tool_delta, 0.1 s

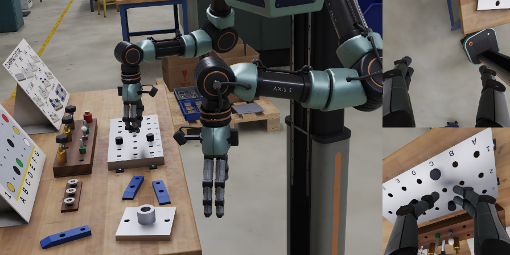R -216 633 1635, 0 100 0, -26 0 -97, 26, tips 0 -22 145, 12 21 146, -12 22 147. L 22 530 982, 0 100 0, 19 0 98, 126, tips 0 75 145, 12 -74 147, -12 -74 147. Base. Camera 692, -2 37 93, 100 6 0

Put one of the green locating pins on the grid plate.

R456534492500500460503t500499500i500501500m500501500 L501499501500500500500 B500500500
